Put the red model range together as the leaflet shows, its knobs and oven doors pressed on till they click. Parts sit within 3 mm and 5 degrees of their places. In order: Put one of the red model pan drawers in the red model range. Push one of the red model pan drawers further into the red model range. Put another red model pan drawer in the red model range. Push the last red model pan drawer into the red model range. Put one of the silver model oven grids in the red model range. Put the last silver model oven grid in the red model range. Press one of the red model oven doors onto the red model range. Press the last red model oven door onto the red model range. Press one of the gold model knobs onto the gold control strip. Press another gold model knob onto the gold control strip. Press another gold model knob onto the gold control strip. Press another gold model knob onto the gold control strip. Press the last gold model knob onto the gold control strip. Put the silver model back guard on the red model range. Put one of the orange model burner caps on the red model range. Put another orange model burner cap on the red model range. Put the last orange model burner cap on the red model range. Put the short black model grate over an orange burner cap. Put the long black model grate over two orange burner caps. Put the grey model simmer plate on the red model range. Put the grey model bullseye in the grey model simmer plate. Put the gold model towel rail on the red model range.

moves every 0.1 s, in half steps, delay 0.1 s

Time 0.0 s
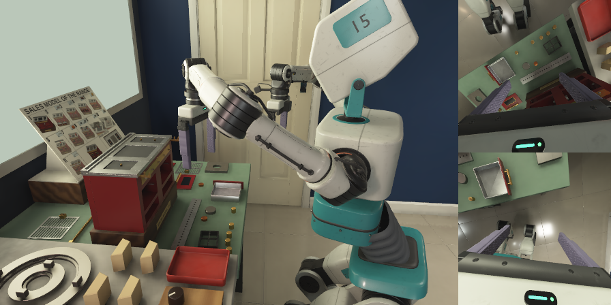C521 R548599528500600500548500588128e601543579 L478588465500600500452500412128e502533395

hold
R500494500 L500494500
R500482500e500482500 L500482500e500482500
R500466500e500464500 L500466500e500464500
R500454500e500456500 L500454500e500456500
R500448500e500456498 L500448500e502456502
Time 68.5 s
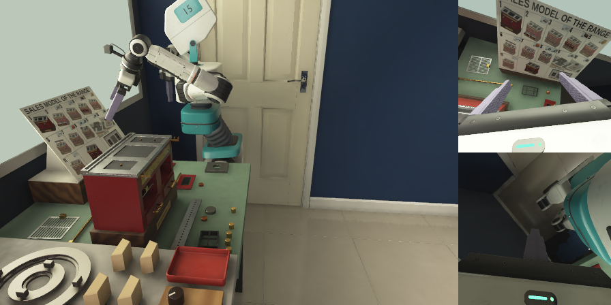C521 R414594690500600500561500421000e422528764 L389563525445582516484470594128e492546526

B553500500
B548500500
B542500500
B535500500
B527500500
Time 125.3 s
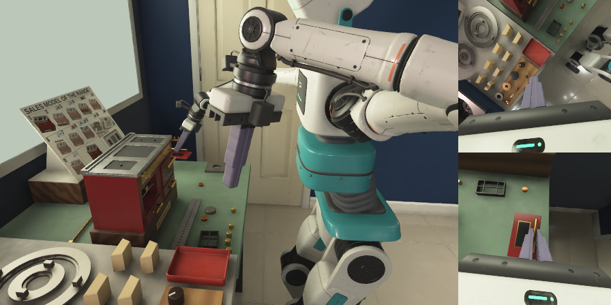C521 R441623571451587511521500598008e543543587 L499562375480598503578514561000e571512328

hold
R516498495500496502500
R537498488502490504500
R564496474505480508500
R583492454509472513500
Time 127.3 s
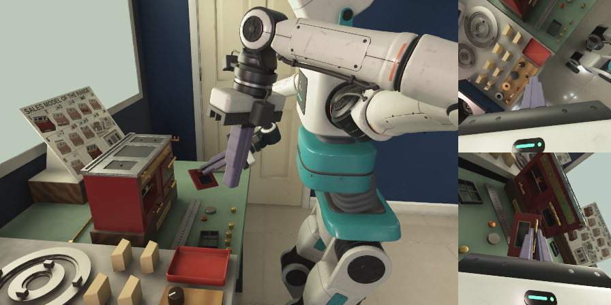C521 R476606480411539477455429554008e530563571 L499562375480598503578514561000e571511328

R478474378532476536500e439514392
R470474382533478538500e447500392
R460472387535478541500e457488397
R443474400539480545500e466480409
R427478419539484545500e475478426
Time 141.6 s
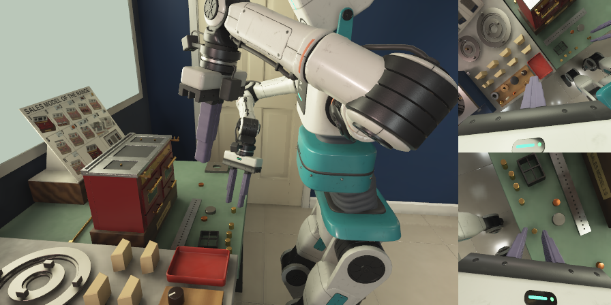C521 R504636473481595476420499560038e522557564 L486554387480598503560510579000e544513331

R494522496
R498512496
R500506498
hold
hold
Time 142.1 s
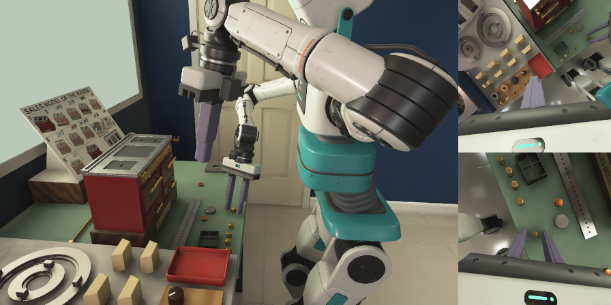C521 R503641472481595476420499560038e521559561 L486554387480598503560510579000e544513331

hold
R500500500500500500462
hold
hold
hold
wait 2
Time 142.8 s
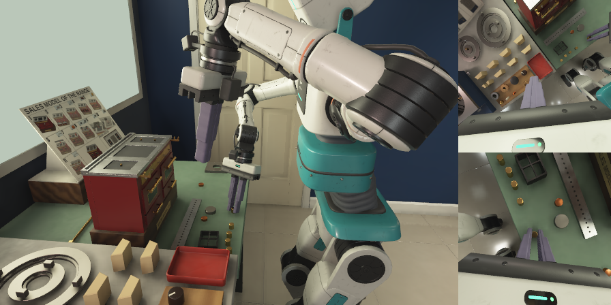C521 R503641472481595476420499560014e521559561 L486554387480598503560510579000e544513331

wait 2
R500490500
R500478500
R500462500
R496446498500498504500
R482428493502488528500
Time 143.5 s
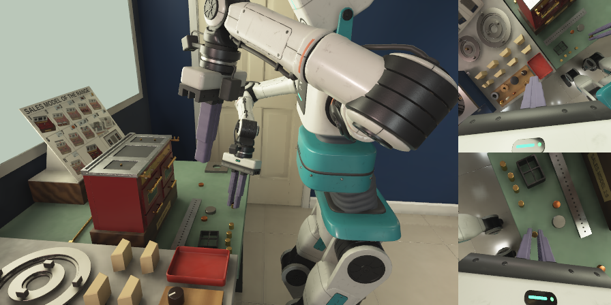C521 R503634472480595476420499560014e521557562 L486554387480598503560510579000e544513331

R469418486504478552500
R457418479506474563500 L500500500
R448424474510474565500e478478470
R442428472513478567500e471482454
R440432470518482565500e470490446
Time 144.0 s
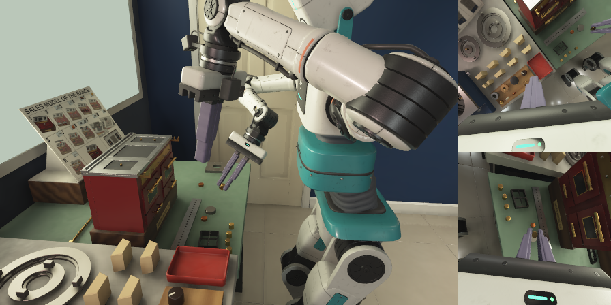C521 R492613467441576473422454541014e517550559 L486554387480598503560510579000e544513331

R438434470522484566500e470490438
R436436472524488566500e470486434
R432440475526492566500e475488430
R429444479528496564500e481492431
R425450485530500564500e485494431
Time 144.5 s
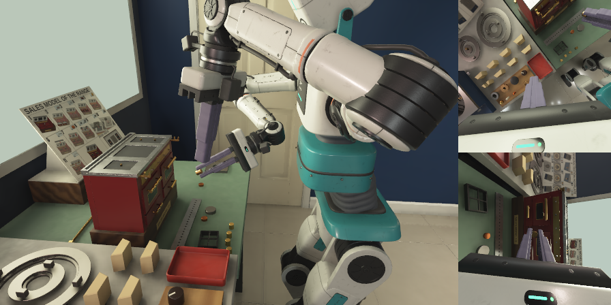C521 R474596459409533476462409517014e509546542 L486554387480598503560510579000e544513331

R423458489528504560500e490504447
R426474497519504541500e499520480
R435490506511502521500
R455498509
R474500506
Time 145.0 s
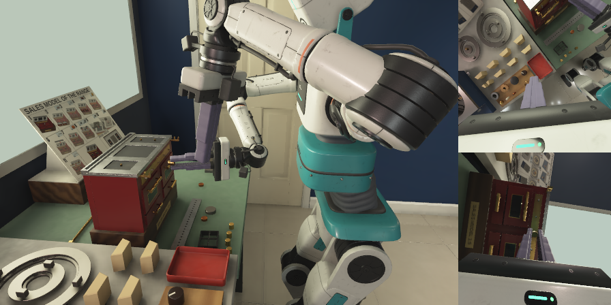C521 R455588458402499481501400500014e507548532 L486554387480598503560510579000e544513331

R488500501
hold
hold
R500500502
R498500502
R494500502
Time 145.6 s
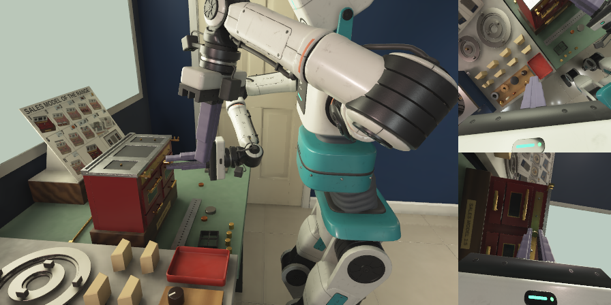C521 R452588459402500481500400500014e507547533 L486554387480598503560510579000e544513331

R490502501500502500500
R488502501
R492500501
R496500502
R498500500
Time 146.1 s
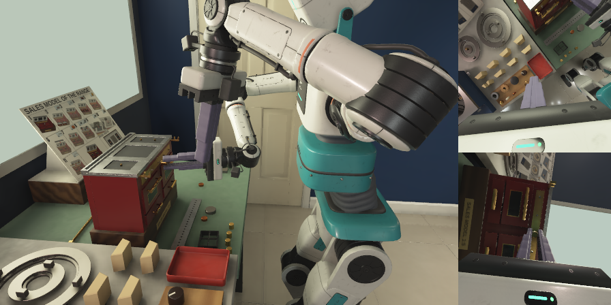C521 R450588459402500482500400500014e507547533 L486554387480598503560510579000e544513331

hold
hold
hold
R494500502
R490500501
R486498501
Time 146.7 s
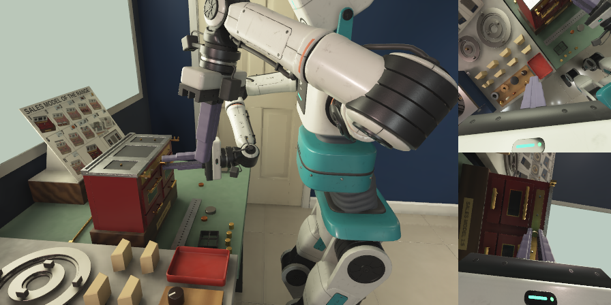C521 R449588459402500482500400500014e507547533 L486554387480598503560510579000e544513331

R486500503
R486500503
R484500505
R480500505
R476500504
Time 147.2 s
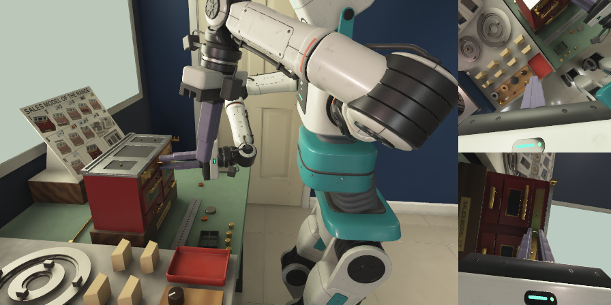C521 R447588459402500481500400500014e507547534 L486554387480598503560510579000e544513331

hold
R476502506
hold
hold
R492502501
R488502503
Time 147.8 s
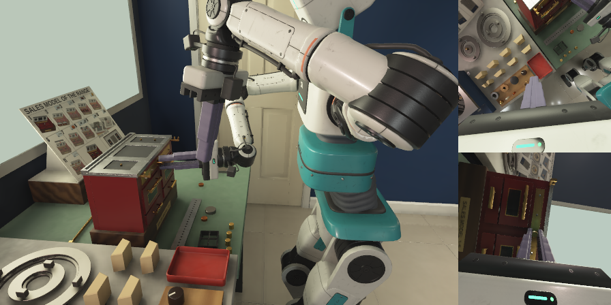C521 R447588459402499481501400500014e507547534 L486554387480598503560510579000e544513331

R490502503
R494502502
hold
hold
hold
R500500500500500500500
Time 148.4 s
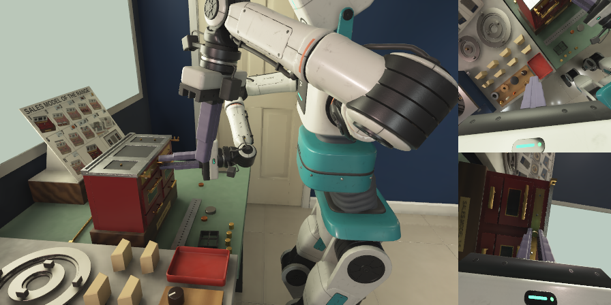C521 R447588459402499481501400500014e507547534 L486554387480598503560510579000e544513331

hold
hold
hold
R500500500500500500510
hold
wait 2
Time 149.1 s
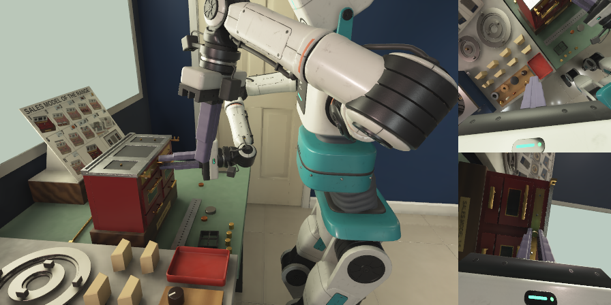C521 R447588459402499481501400500015e507547534 L486554387480598503560510579000e544513331

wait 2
R502500500
R506502502
R518502507
R536500508
R543500509
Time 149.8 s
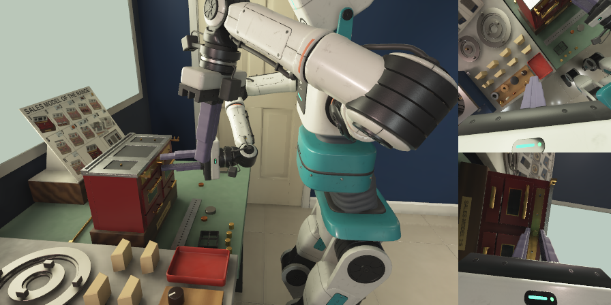C521 R449588460402499481501400500024e508547535 L486554387480598503560510579000e544513331

R540502507e505520510
R528502504e507524513
R512500503e506518506
hold
R500500500
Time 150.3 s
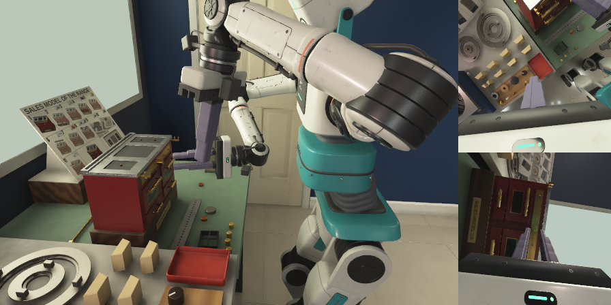C521 R458588461402500482500400500024e509552538 L486554387480598503560510579000e544513331

hold
R506500500500500498513
R516504501499498490500
R530512502496494478500
R548524499491492461500
